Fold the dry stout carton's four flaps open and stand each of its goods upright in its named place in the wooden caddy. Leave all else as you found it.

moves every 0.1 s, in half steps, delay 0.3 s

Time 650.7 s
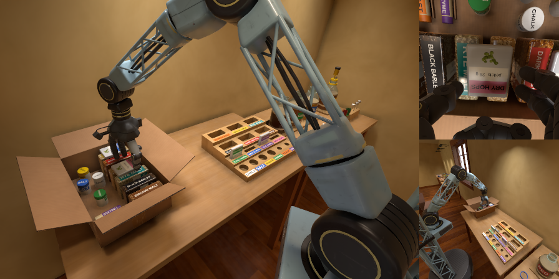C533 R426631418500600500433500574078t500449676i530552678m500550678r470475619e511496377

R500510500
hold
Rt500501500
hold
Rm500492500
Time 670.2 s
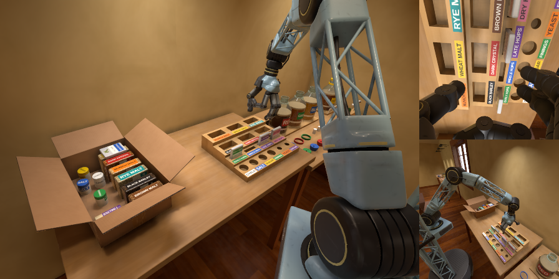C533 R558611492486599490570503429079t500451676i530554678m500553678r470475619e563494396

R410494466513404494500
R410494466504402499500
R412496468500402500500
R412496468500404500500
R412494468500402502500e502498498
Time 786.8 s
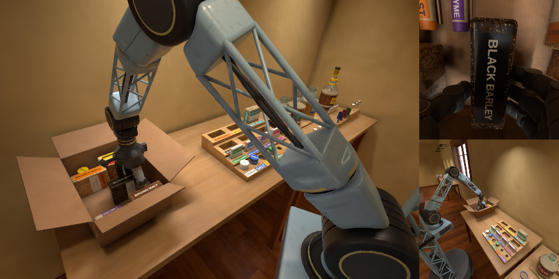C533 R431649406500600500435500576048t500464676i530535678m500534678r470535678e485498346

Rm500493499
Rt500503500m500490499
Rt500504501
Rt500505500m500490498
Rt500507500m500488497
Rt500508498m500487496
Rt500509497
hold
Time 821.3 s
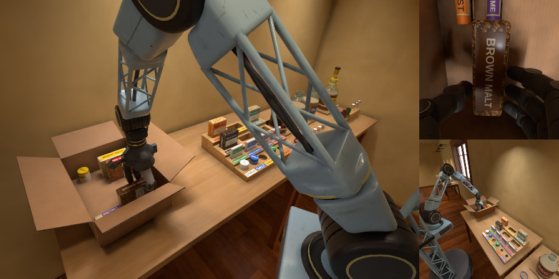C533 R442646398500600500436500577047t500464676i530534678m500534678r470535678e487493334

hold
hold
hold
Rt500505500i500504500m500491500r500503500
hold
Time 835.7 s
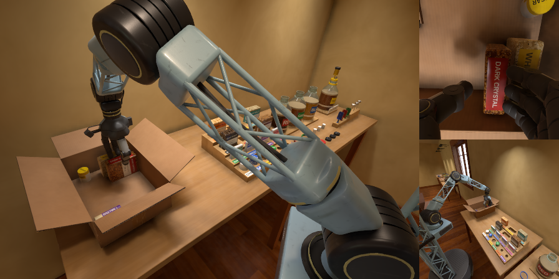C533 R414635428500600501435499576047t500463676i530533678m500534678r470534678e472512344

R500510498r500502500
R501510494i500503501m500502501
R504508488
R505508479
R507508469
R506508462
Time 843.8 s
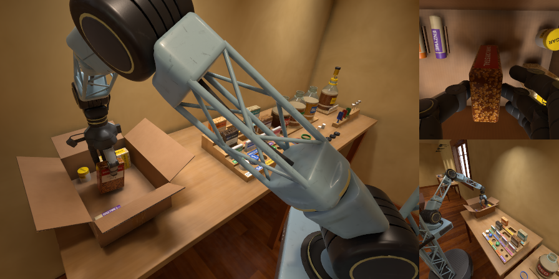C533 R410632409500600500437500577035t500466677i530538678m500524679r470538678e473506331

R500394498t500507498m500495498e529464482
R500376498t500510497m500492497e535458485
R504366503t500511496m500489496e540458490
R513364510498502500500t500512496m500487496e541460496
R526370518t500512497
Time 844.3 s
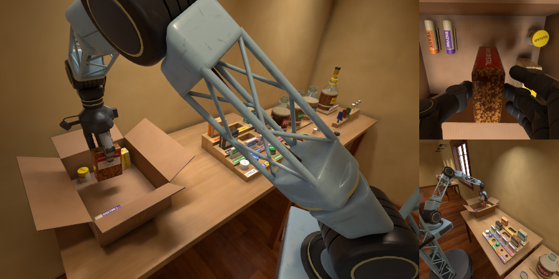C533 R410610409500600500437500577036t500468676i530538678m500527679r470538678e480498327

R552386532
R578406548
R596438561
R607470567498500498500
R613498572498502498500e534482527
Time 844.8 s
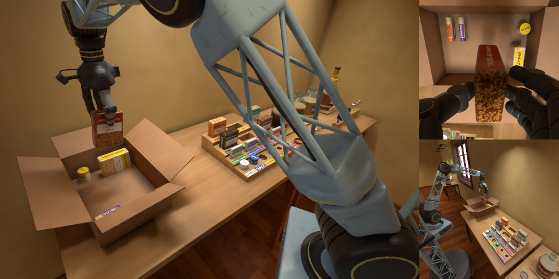C533 R418581414500600500437500578035t500470675i530538678m500528679r470539678e490489327

R614512572e528488529
R615518570e527490532
R615518570e527492536
R614518572498502498500e524496540
R614518572e522498544
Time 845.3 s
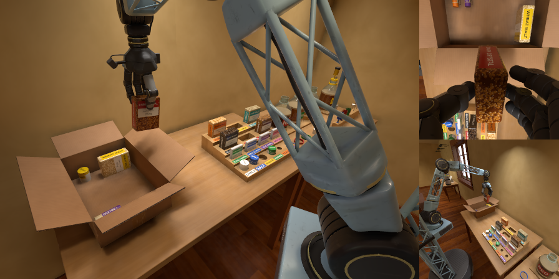C533 R447577432500600499438501578035t500470675i530538678m500528679r470539678e501482334

R614520572e522500544
R615518570e521504546
R613520570e519508549
R613520570e518510553
R613520570
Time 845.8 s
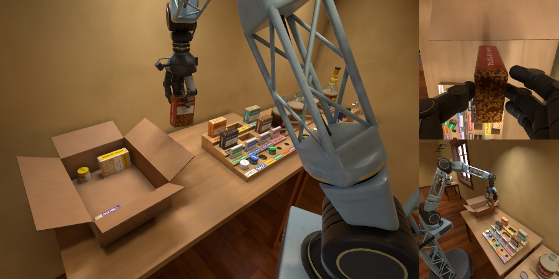C533 R480583453501600498439502579035t500470675i530538678m500528679r470539678e509481348

R613518570500502498500
R613518572
R614520572
R615520570500502500500e526530569
R613522568e526534571
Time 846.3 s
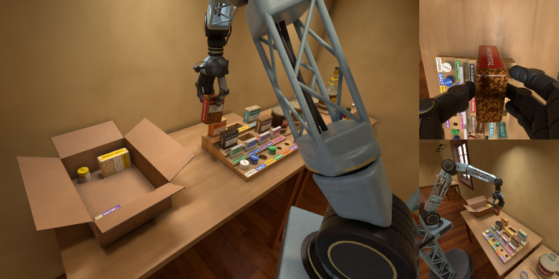C533 R510589473502600498439503579035t500470675i530538678m500528679r470539678e515485364

R604530564
R598538561500500498500
R589552554
R574564546
R556576533
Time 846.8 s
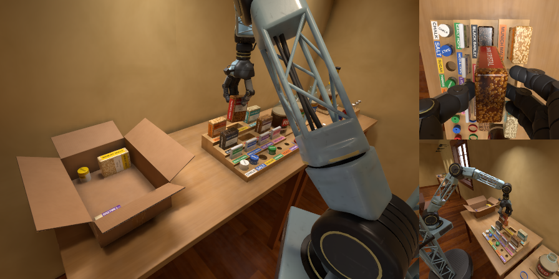C533 R537595489502600497440504580035t500470675i530538678m500528679r470539678e521492379

R537580522e504540543
R519568511
R506548503
R500522498
hold
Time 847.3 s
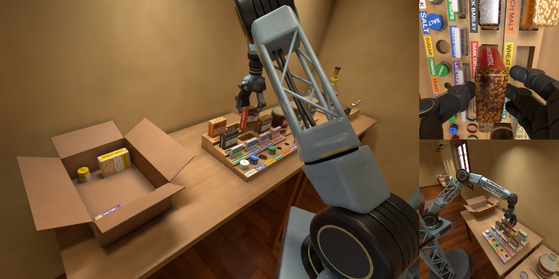C533 R553614499502600497440504580035t500470675i530538678m500528679r470539678e526503395

R498498500
hold
hold
hold
hold
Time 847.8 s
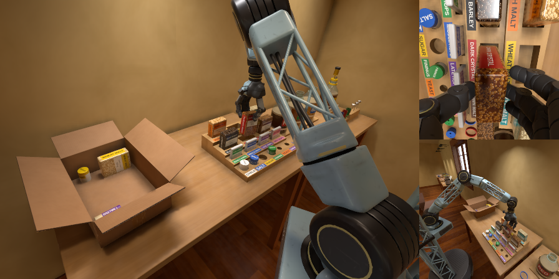C533 R553619499502600497440504580035t500470675i530538678m500528679r470539678e526506397

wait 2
R501500492507498505500
R504504486515496510500
R506504487513498510500
R503506494
R500510502
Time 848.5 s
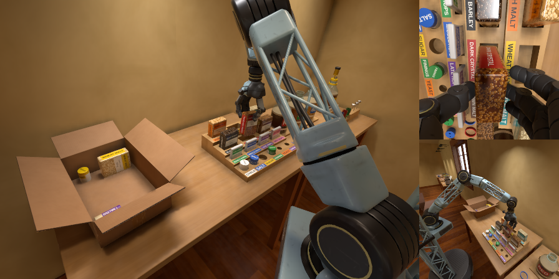C533 R553619499501600499439501580035t500470675i530538678m500528679r470539678e526505396

R502514502
R502514500503500496500
R498516498505500493500
R489520492510498487500
R486524488513498484500
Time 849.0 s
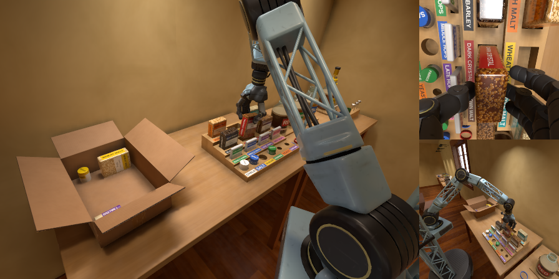C533 R554622498497600505439494579035t500470675i530538678m500528679r470539678e529502395

R486526486510500485500
R488526488507502491500
R495522495
R498516498
hold
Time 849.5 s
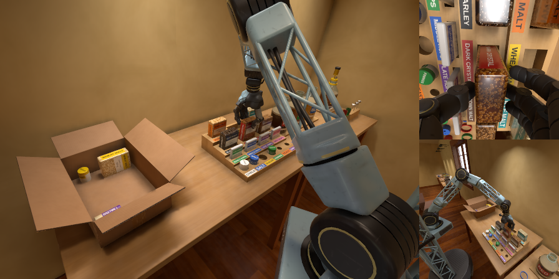C533 R551628496507599512438495578035t500470675i530538678m500528679r470539678e521502391

hold
R498498500
hold
hold
R500498498
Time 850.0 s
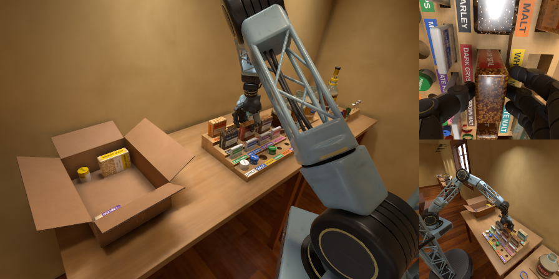C533 R551632496509599514438494578035t500470675i530538678m500528679r470539678e519503391

hold
R502498498
hold
hold
hold
R498500500t500499500m500497499
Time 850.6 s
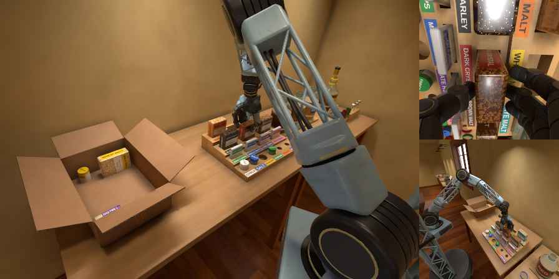C533 R551632495509599514438494578035t500470675i530538678m500528679r470539678e519503391

Rt500499500m500499500
Ri500501500m500501500r500501500
hold
Rt500500499i500502500m500501500r500502500
Rt500499500i500502500m500501500r500502500
R500496498t500498500m500501500
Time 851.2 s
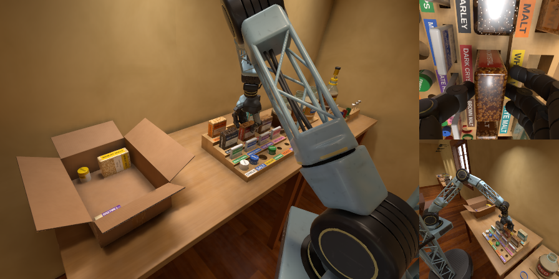C533 R551632495509599514438494578039t500468676i530539678m500530680r470539678e519503391

R498480498i500501500r500501500
R489460494i500499500r500499500e491484478
R466440487500498500500t500497500i500498500m500502499r500498500e484474461
R439434475500498502500i500497500r500497500e480466448
R413442462i500497500m500503499r500497500
R393454456499500504500i500497500m500503499r500497500
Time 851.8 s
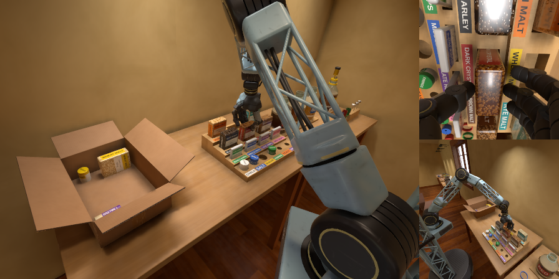C533 R549627495509599514438494578041t500466676i530540678m500531680r470540678e518500387

R382468452499500504500t500499500i500497500r500497500
R382474452499498504500r500497500
R382480452499498504500e464486444
R382484450499500506500e464492446
R380484449499500506500
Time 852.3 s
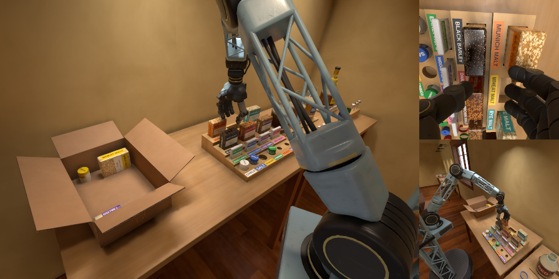C533 R526615485506599514438492578047t500464676i530536678m500534678r470536678e512493373

R380484451499498504500
R380484451499498504500
R380486449499498506500
R382484450
R382482452499500504500e468506459
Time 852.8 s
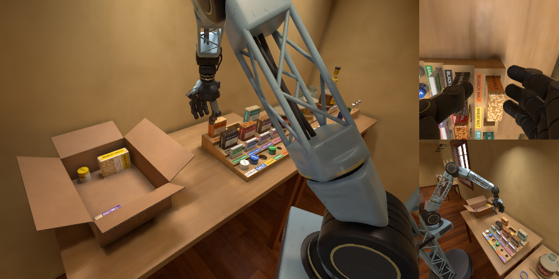C533 R494610472502599514437490577048t500464676i530535678m500535678r470535678e503490359

R380484451499500506500e466510460
R380486451499498506500
R382484450499498506500
R380484451
R380486451499498504500
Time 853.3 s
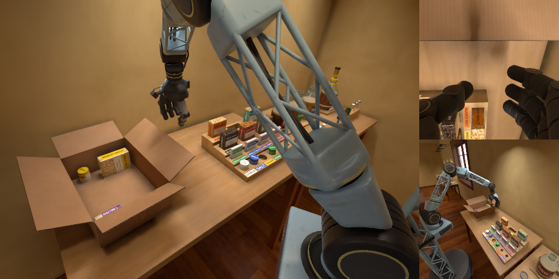C533 R459605457497599514437487577048t500464676i530535678m500535678r470535678e493491345

R380492451499498506500
R382504452501498506500e461526476
R386520450501498506500e455536477
R395550456
R412574464499500506500
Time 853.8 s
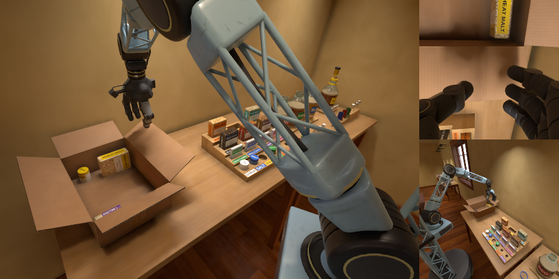C533 R430602445494599513437486576048t500464676i530535678m500535678r470535678e486495339

R443590477
R470590487
R489574494
R496550499
R502524500
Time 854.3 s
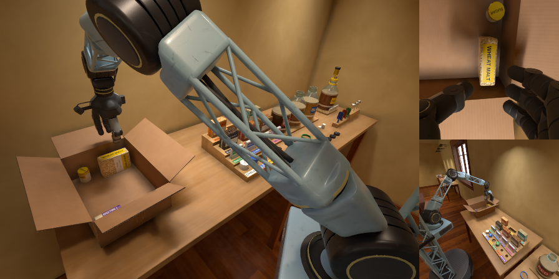C533 R405616434490599513437484576048t500464676i530535678m500535678r470535678e474507337

hold
R502500500500498502500
hold
hold
hold
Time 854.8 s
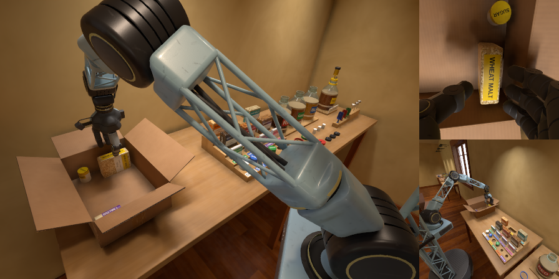C533 R403628433490599513437483576048t500464676i530535678m500535678r470535678e471511338

hold
R502500502
hold
hold
hold
R500512500
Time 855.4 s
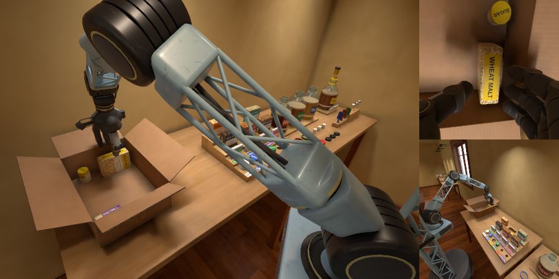C533 R404628434489599513436483575048t500464676i530535678m500535678r470535678e472511339

R500526500e488514498
R500534500
R498534498500498500500
R500528500
R500520500
R500508500
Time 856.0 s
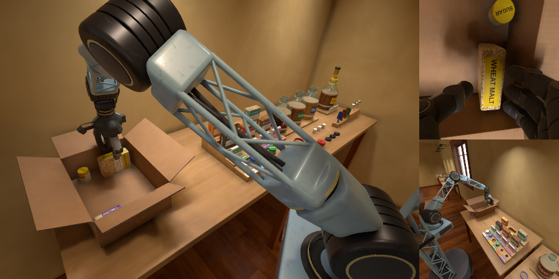C533 R403633433489599513436483575048t500464676i530535678m500535678r470535678e470513339

hold
Rm500499500
R500502500
hold
R503506494
R504510488
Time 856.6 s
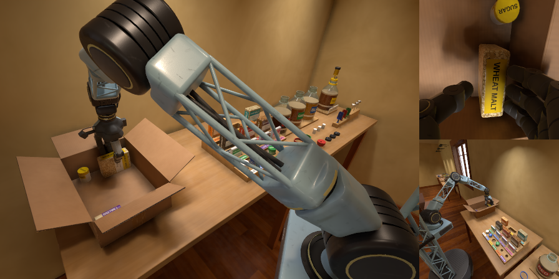C533 R403637433489598513436483575048t500464676i530535678m500535678r470535678e469515340

R507510479i500499500
R508508471
R511508465
R511506467i500497500r500498500
R508496477m500497500
R505486493
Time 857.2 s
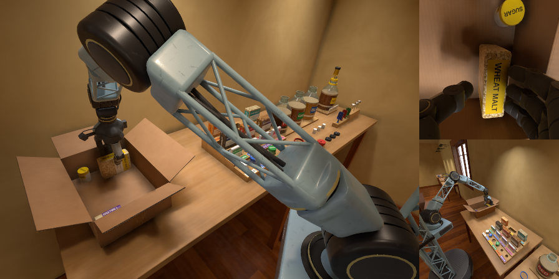C533 R405637430488598514436482575049t500464676i530536678m500536678r470536678e470513337

R508480515491500493500i500497500r500498500
R513480534486500486500i500499500m500499500
R518484543482500483500i500501500m500501500r500501500
R516486539482500485500r500501500
R513490524487500492500
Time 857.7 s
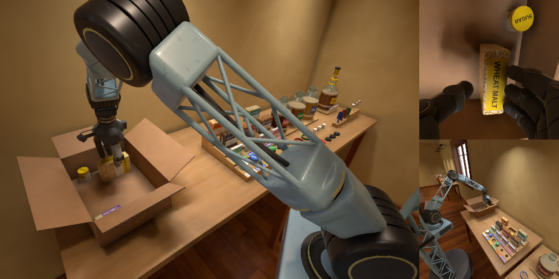C533 R407634428491599510435487575047t500464676i530533678m500533678r470534678e471512338

hold
hold
hold
R500522500
R502544500e486522502
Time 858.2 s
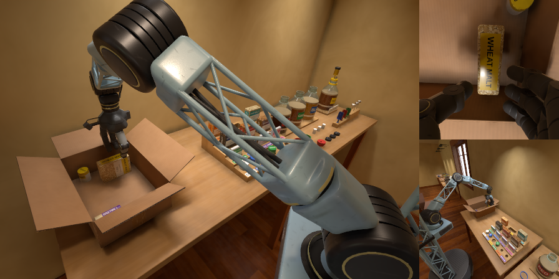C533 R410632434500600500435500576047t500464676i530534678m500534678r470535678e470517347

R502560500
R500562500
R502556502
R500546500
R500526498
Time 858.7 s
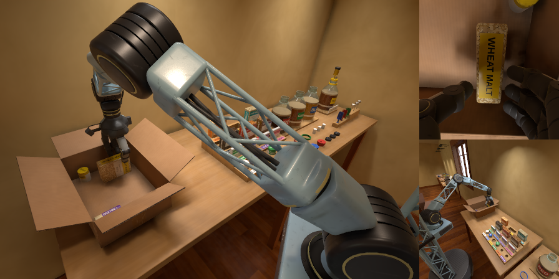C533 R410639434500600500435500576047t500464676i530534678m500534678r470535678e468521347

hold
R500498500
hold
Rt500505500i500504500m500492500r500504500
hold
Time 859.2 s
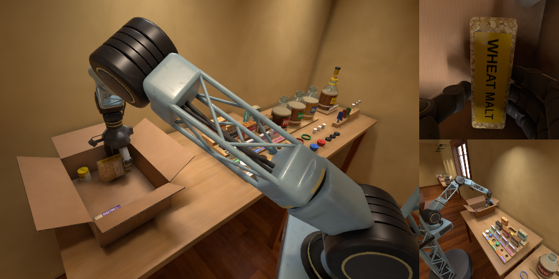C533 R410649434500600500435500576047t500464676i530534678m500534678r470535678e466525349

Rt500505500m500492500
Ri500502500m500492500
Rt500503500m500492500
Rt500505500m500492500
Rt500507500m500490499
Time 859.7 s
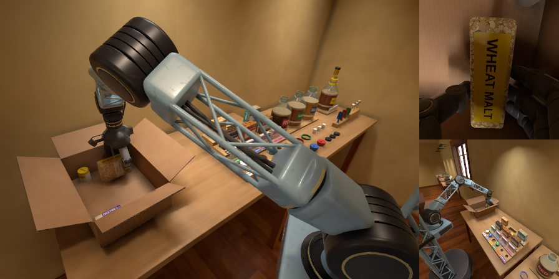C533 R410649434500600500435500576037t500468676i530538678m500528678r470538678e466525349

Rt500509499m500488497
Rt500511498m500487496
Rt500512497
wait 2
R498484500
R496466497
R495454495
R493452495
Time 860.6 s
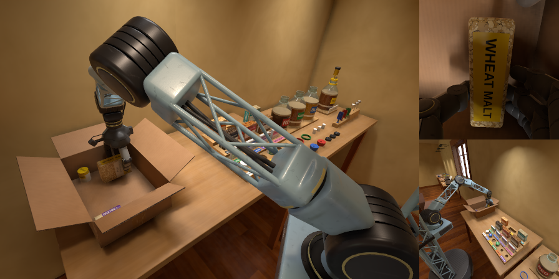C533 R410649434500600500435500576035t500468677i530538678m500526680r470538678e466525349

R493452495e504484484
R493450495
R497454495
R500462500
R502476502
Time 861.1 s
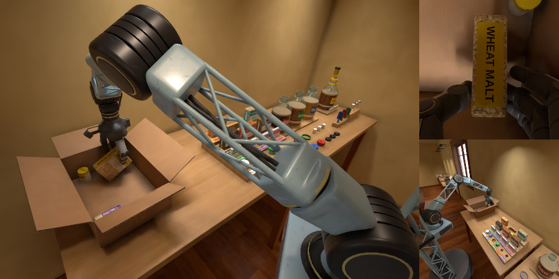C533 R409638433500600500435500576035t500469677i530538678m500527680r470538678e468520346

hold
hold
hold
R500506498
R500514498
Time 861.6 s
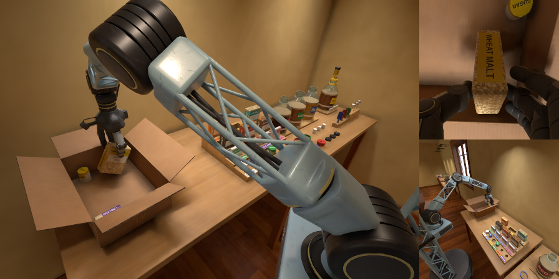C533 R409631433500600500435500576035t500469677i530538678m500527680r470538678e469517345

R500518500
R498514500
R492506489
R483500479
R476502472
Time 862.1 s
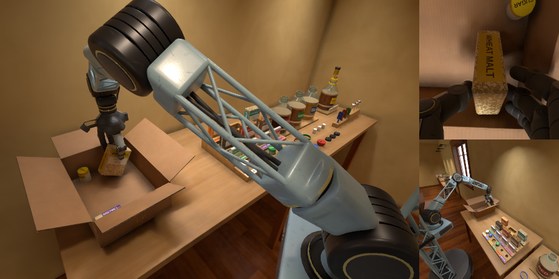C533 R408634433500600500435500576035t500469677i530538678m500527680r470538678e468518345

R476504472
R478506472
R480508475
R480510475
R480508475
